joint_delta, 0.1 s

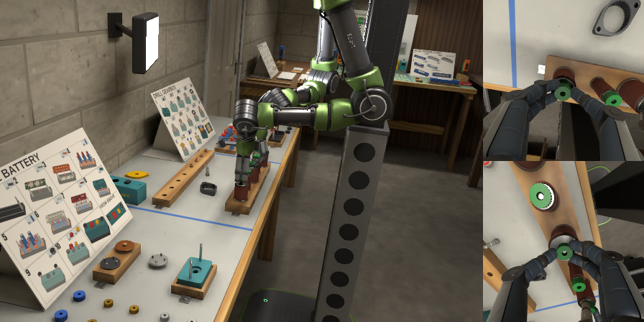R joints -69 -18 109 -39 -86 -96, 243 11 104, -1 1 -100, -97 25 1, 16, tips 0 -17 145, 12 16 146, -12 16 146. L joints 7 -35 119 40 -85 86, 239 171 104, 1 1 -100, 11 -99 -1, 15, tips 0 18 144, 12 -13 145, -12 -15 146. Torso joints 836. Base. Camera -20 1394 648, 20 -91 -36, -97 -24 8

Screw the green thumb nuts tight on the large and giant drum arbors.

R514564447525272764485t500508497i500494498m500494498 L462566466449273266485t500491497i500505498m500508497 B500500500
